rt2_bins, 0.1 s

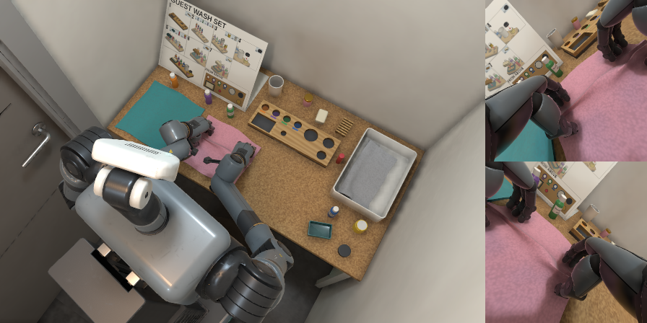R 434 126 19, 0 0 -100, 96 30 0, 46, tips 16 16 124, 26 78 124, 6 78 124, -15 78 121. L 408 289 18, 0 0 -100, -100 -4 0, 46, tips 17 -15 123, 26 -78 124, 6 -77 125, -15 -78 121. Base. Camera 33 -242 1408, 27 24 -93, 66 -75 0

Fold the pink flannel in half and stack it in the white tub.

0 128 128 128 128 128 128 152 128 134 128 128 124 128 128 124 128 129 123 128 128 128 128 128 128 128 150 128 123 128 128 133 127 128 133 128 129 133 128 128 128 128
